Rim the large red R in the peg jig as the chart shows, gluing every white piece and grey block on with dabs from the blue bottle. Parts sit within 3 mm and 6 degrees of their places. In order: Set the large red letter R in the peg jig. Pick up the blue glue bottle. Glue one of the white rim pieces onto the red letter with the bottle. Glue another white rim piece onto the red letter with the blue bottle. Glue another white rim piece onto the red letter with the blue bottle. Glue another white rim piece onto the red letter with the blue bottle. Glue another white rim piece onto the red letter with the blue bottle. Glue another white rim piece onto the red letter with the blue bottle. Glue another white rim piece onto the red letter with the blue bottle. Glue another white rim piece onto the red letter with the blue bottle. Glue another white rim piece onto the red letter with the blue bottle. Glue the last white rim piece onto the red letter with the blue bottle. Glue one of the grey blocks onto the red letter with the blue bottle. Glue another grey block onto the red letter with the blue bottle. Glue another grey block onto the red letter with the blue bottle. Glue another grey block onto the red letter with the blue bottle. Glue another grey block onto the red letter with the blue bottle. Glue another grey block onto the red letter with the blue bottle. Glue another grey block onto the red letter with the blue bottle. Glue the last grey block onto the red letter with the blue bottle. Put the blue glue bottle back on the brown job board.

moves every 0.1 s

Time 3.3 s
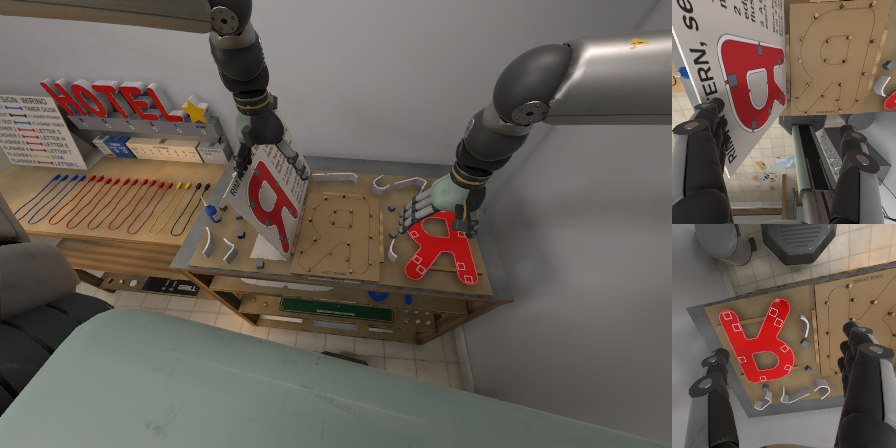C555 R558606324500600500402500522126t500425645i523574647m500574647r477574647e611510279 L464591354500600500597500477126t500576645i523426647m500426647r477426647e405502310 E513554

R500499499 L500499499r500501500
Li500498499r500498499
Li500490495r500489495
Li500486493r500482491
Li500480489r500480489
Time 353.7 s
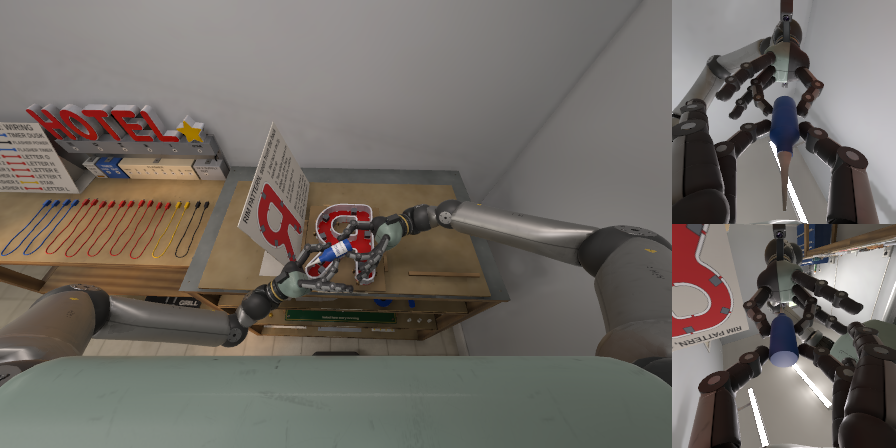C555 R509624320410492457543499410032t500474644i523577645m500524647r477578645e617585292 L497627315581456538457500591028t500525645i523411640m500479647r477410639e385605274 E500555

R500499500t500499500 Li500502501
R502499500t500497500i500502499m500503500r500502499 Lt500491497i500503502r500502501
R510500504t500493500i500509496m500508500r500509496 Li500503502r500502501
R519501508i500513493m500507500r500513493 Li500503502r500503502
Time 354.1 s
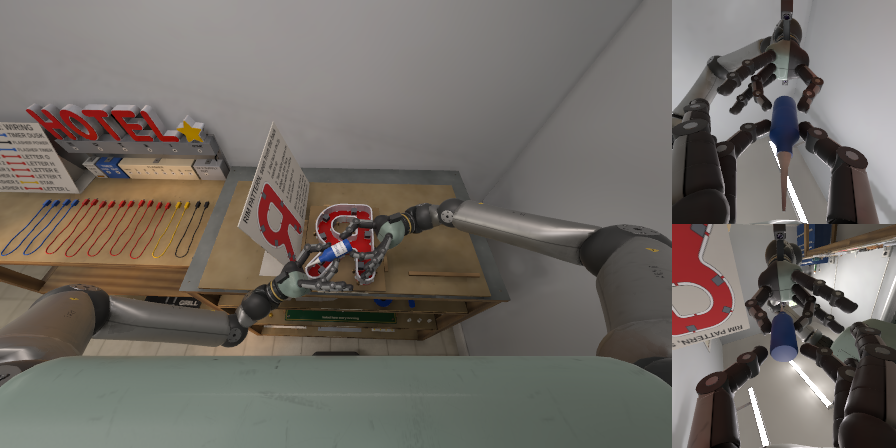C555 R512624322410492458543499410040t500471644i523582643m500528647r477583643e618584292 L497627315581456538457500590028t500524645i523413641m500479647r477413641e385605274 E500555

R522501509i500517490r500517490 Li500501501r500503502
R521501508i500516489m500501500r500515490
R513500505i500512491r500512491 Li500499499r500501500
Li500498498
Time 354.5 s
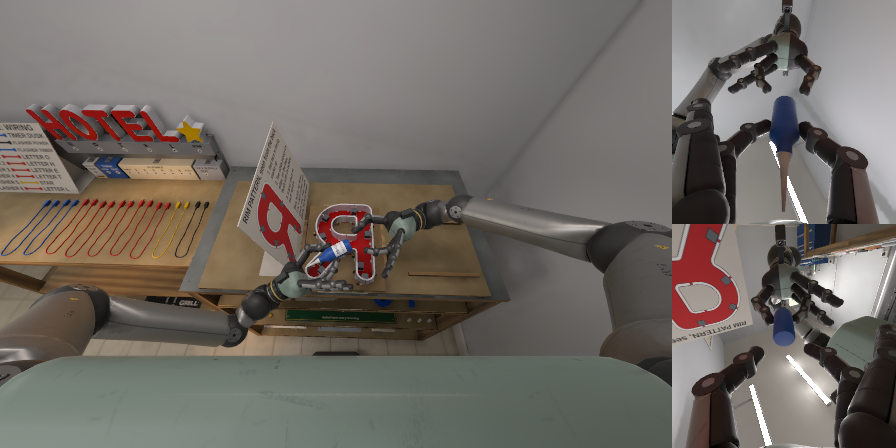C555 R519625325410492458543499410046t500467644i523600631m500531647r477599632e618582292 L497627315581457538457500590028t500524645i523414642m500479647r477416643e385605274 E500555

Ri500504497r500504497
Li500502501r500503501
Rr500501499 Li500505503r500504502
hold
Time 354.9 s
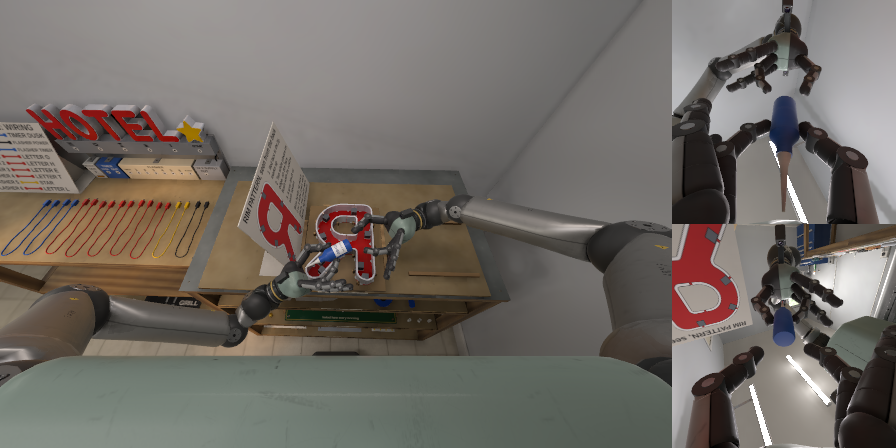C555 R519625325410492457543499410046t500467644i523603629m500531647r477602630e619582292 L497627315581456538457500590028t500524645i523416642m500479647r477418643e385605274 E500555

R504502498503501498500 L498495501498500504500i500504502r500504502
R511506495507504495500r500503497 L495488505495500512500e478468508
R518510493512508492500 L492481510491500520500e464445507
R525515490517511488500r500504496 L490474513488500528500i500502501r500502501e459430498
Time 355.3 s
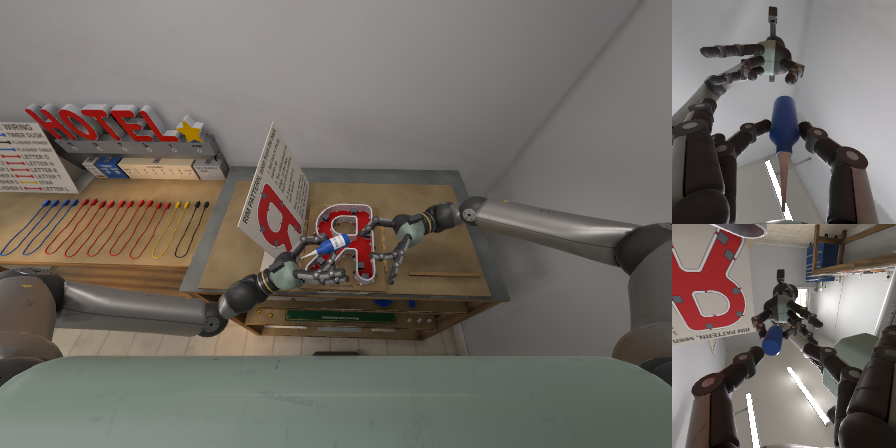C555 R525629323406506465535508407046t500467644i523603629m500531647r477600631e624577288 L495622319588479542457500590028t500524645i523419644m500479647r477421645e376592276 E500555

R529517488520512487500e530472471 L490470513487500531500e460425489
R529516488519512488500 L490470512487501531500
R526515490517512489500 L491473512487501529500
R523514491515511490500 L492474513487501528500
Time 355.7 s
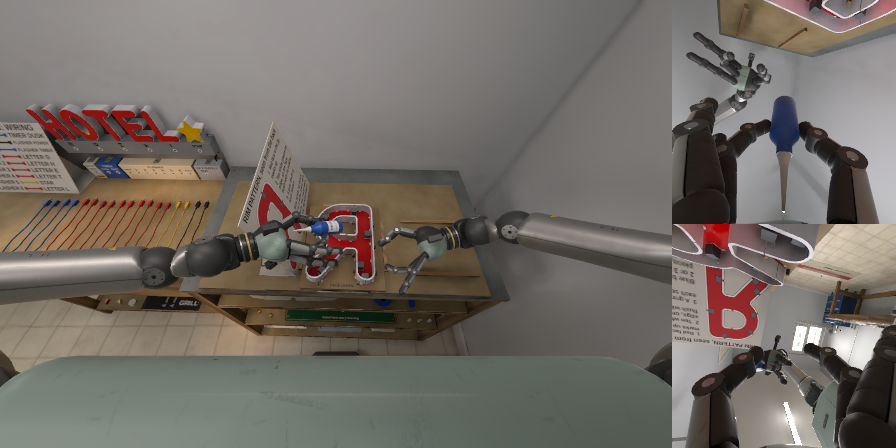C555 R536636320405529488521529407046t500467644i523603629m500531647r477600632e636567274 L491611325587528541458499591028t500525645i523420645m500479647r477422645e362563271 E500555

R517510494512508493500 L493475514488501528500
R513508495509505495500 L492475516488501529500
R509506496506504496500 L491475517487501531500e528439544
L491472519485501534500e545426552
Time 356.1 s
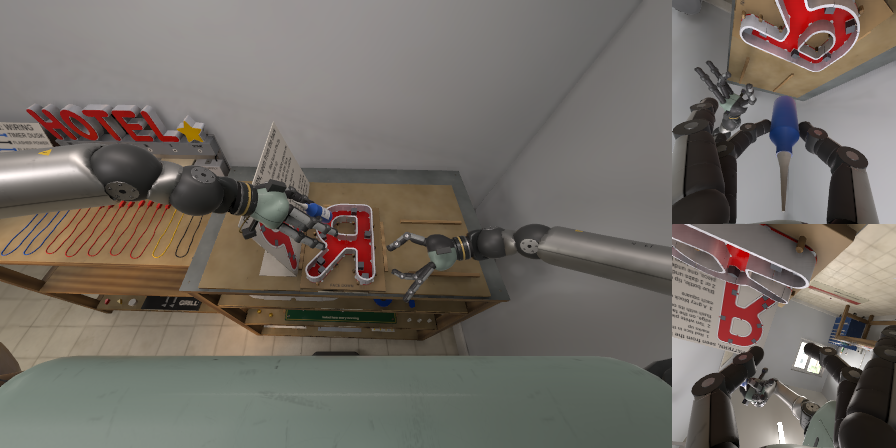C555 R541640318407537500516539409046t500467644i523603629m500531647r477600632e641565265 L487601331566569530460497592028t500524645i523420645m500479647r477422645e367543281 E500555

L488468522484501538500e561420551
L481467522482501540500e573423541
L472466521482501540500e577431530
L458471515485502533500e562441509
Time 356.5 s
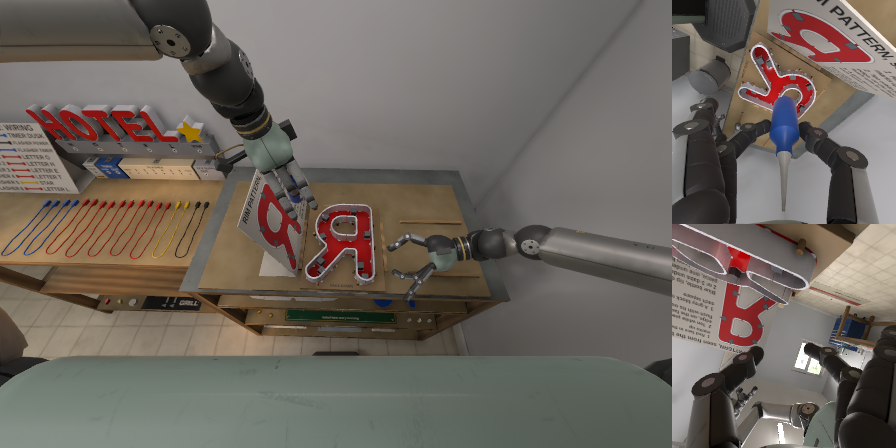C555 R541640318407536500516539409046t500467644i523603629m500531647r477600632e640565264 L475588340517598509463498593028t500525645i523420645m500479647r477422645e394510297 E500555

L445480510488503523500e539452490
R498499498 L433489506493503513500e507473481
L430498503498503505500e479495480
L430508503499503500500e467509482
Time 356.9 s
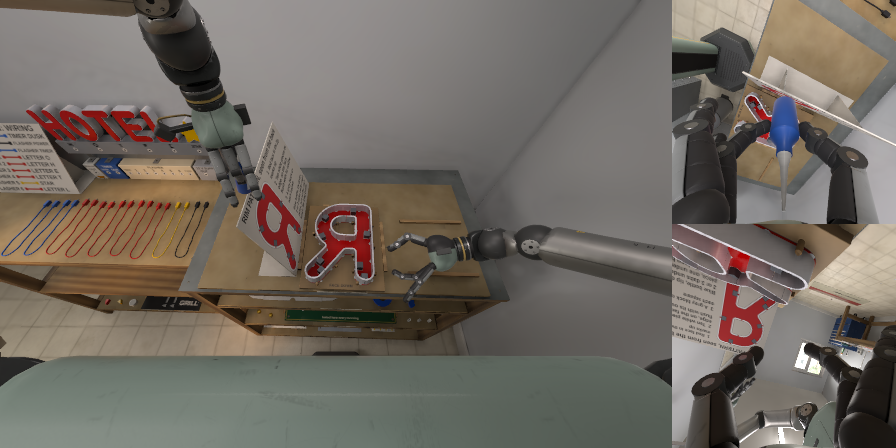C555 R541640318407536500516539409046t500467644i523603629m500531647r477600632e640565264 L446585344501600501467500595028t500525645i523420645m500479647r477422645e397498290 E500555

L434518504500503499500e467516485
L444532506501503498500e468526491
L452544508501503497500e470533496
L461553509501502497500e474540502
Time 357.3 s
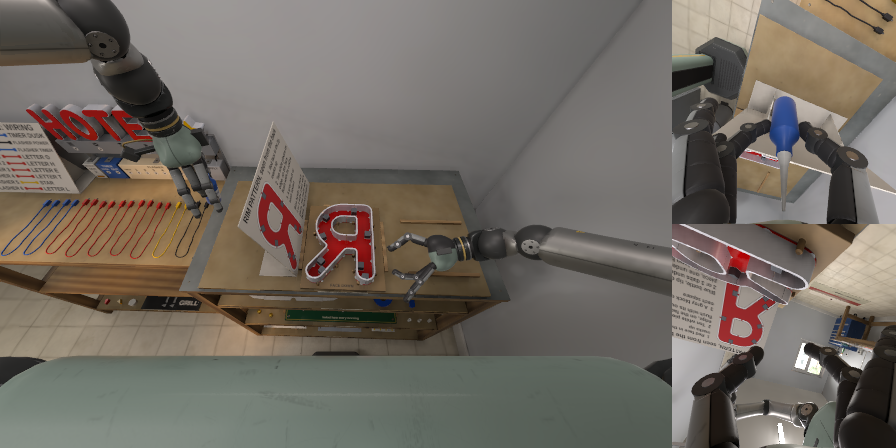C555 R541640318407537500516539409046t500467644i523603629m500531647r477600632e641564264 L423600347505600501471500596028t500525645i523420645m500479647r477422645e382509284 E500555

L470557510502501496500e478545505
L473560510502501495500e480548505
L473561510502502495500e483550504
L473562510502502496500e487552504
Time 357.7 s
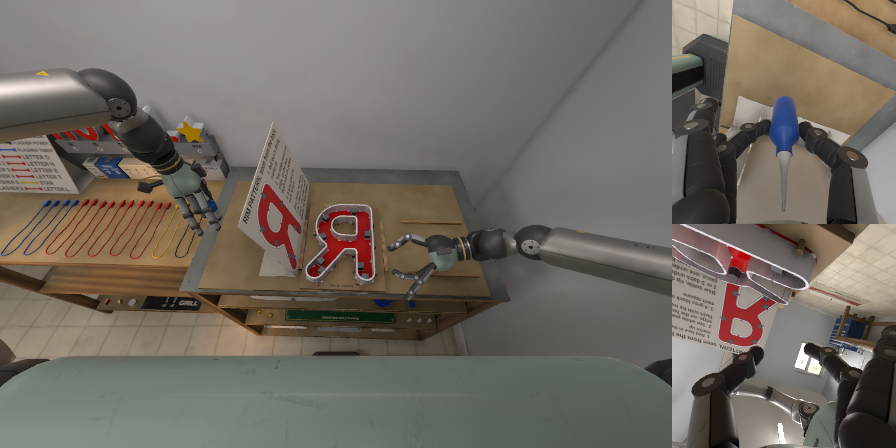C555 R541640318407537500516539409046t500467644i523603629m500531647r477600632e641564264 L411627352512599503474501596028t500525645i523420645m500479647r477422645e373529286 E500555

L474561511502501496500e492546504
R500499499 L475560511502501495500e498535506
L477554510503501495500e504527508
L483542507
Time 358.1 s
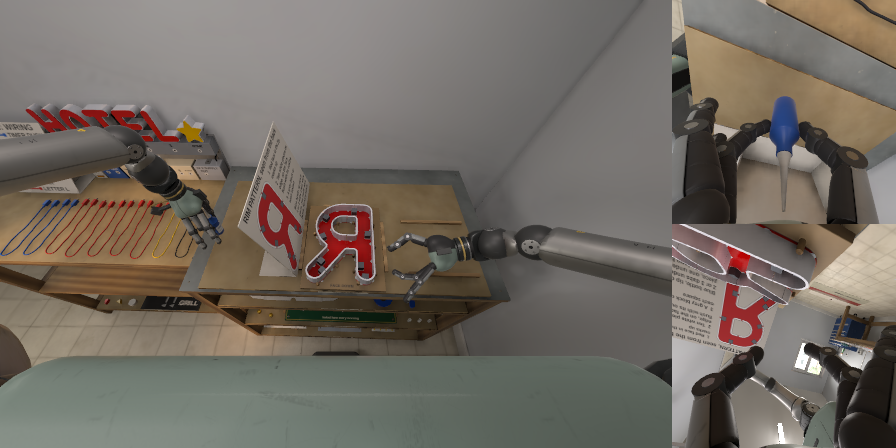C555 R541640318407537500516539409046t500467644i523603629m500531647r477600632e641564264 L401652357519598504475500597028t500525645i523420645m500479647r477422645e372545288 E500555

L489527505502500498500
L496512503
L499503500
hold
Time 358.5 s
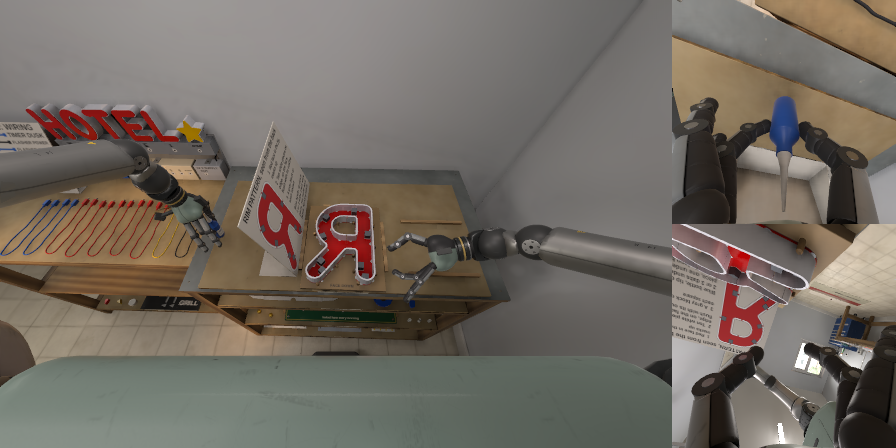C555 R541640318407537500516539409046t500467644i523603629m500531647r477600632e641564264 L399658358521598506475500597028t500525645i523420645m500479647r477422645e372549289 E500555

hold
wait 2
L501498499
hold
L501498499
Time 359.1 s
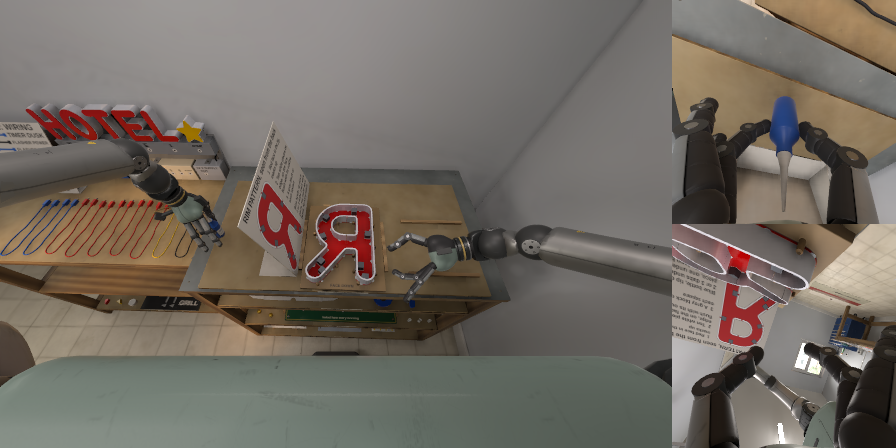C555 R541640318407537500516539409046t500467644i523603629m500531647r477600632e641564264 L399657359520598506475499597028t500525645i523420645m500479647r477422645e372549289 E500555

hold
hold
L500500499
L500505499500501500500
L499511499
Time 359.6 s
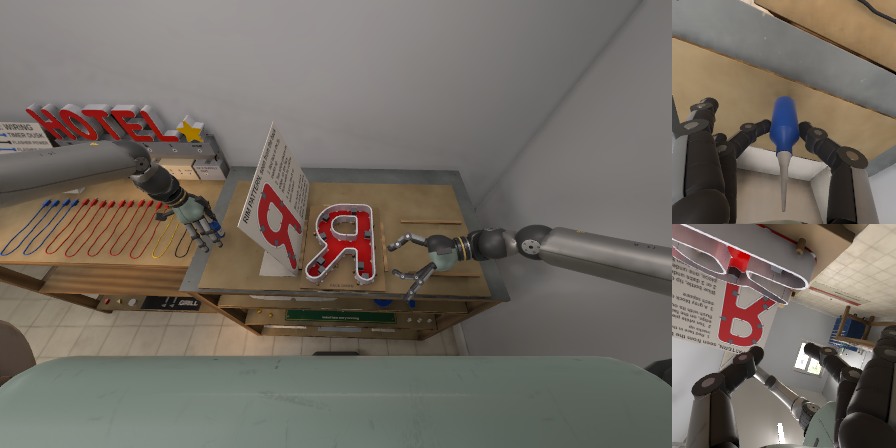C555 R541640318407537500516539409046t500467644i523603629m500531647r477600632e641564264 L399659359521598506476500597028t500525645i523420645m500479647r477422645e373549289 E500555

L499514498e503511505
L499513498e502512504
L499510498e502509504
L500506499e502507504
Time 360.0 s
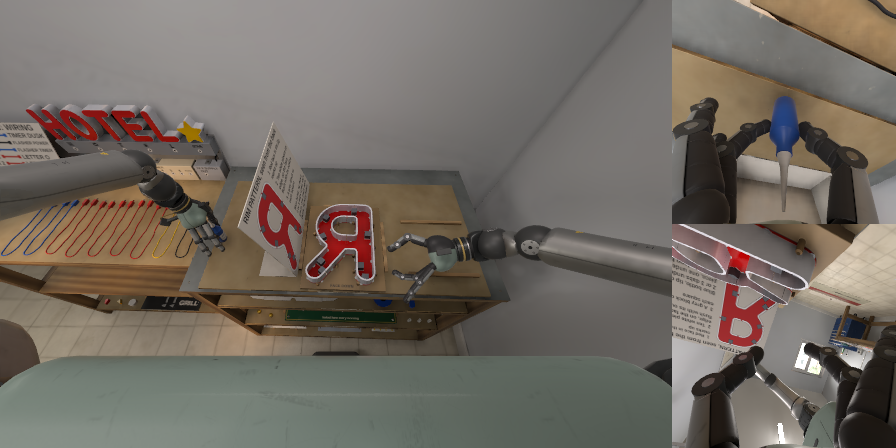C555 R541640318407537500516539409046t500467644i523603629m500531647r477600632e641564264 L398665358521598505476500597028t500525645i523420645m500479647r477422645e373554290 E500555

hold
hold
L500499499
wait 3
L500499498
